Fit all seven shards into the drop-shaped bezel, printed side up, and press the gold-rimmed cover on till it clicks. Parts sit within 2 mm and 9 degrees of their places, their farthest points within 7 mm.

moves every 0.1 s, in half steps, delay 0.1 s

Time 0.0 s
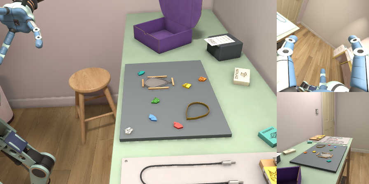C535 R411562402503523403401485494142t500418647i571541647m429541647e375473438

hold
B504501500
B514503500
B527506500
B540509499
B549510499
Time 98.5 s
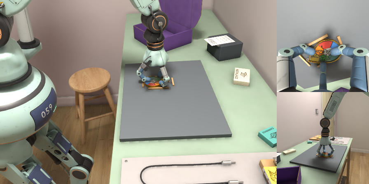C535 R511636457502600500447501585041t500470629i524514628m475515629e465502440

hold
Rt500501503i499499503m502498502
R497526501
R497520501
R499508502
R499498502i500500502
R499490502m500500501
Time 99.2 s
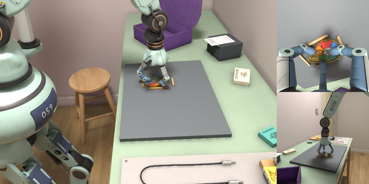C535 R510635457501600500446501584039t500471631i523513631m477514631e465501440

R500484500t500500501i501501501m499500501
R500484500t500498501i504502502m496502502
R500490500
hold
hold
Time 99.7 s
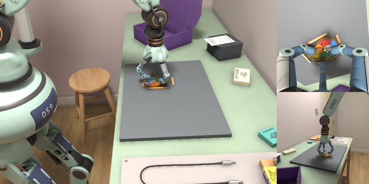C535 R510632457500600500446500584046t500469633i527515633m473516633e463499440

R498500499
hold
R500500500t500497502i506503506m494503506
R500500500t500491511i515509514m485509514
R500496500t500482513i515509512m485509512
R500490500m489506507
R498484499i506504503m496502502
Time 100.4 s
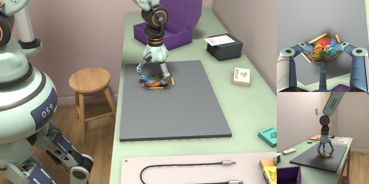C535 R510631457500600500446500584076t500456644i540523645m459524645e463498440

R497472501t500496501
R494460500501500496500t500499500i501500500
R486450497503500488500t500499500
R479442494505500483500t500499500
R473440493506500481500
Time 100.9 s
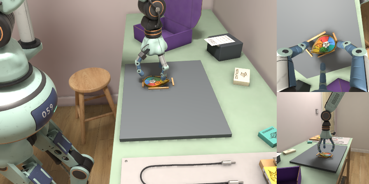C535 R508621457506600502446502584084t500450646i544525647m456525646e453488437

R471440493504500478500
R469444492505500476500
R471452493505500476500
R474462494506500481500
R480476496503500486500
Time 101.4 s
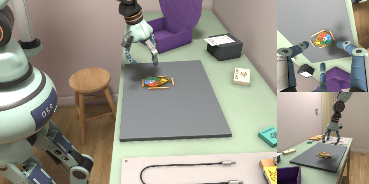C535 R501606455528596507448509585085t500450646i544525646m456525647e435475431

R488486497501500492500
R494494500501500496500
R497498501
hold
hold
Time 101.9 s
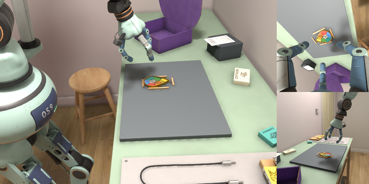C535 R499603454534594508448511585085t500450646i544525646m456525647e432473431

hold
hold
hold
hold
hold
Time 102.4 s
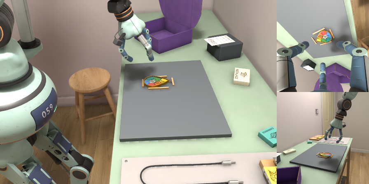C535 R499603454533594508448511585085t500450646i544525646m456525647e432473431

hold
hold
hold
hold
hold
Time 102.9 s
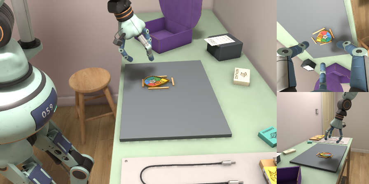C535 R499603454533594508448511585085t500450646i544525646m456525647e432473431

done
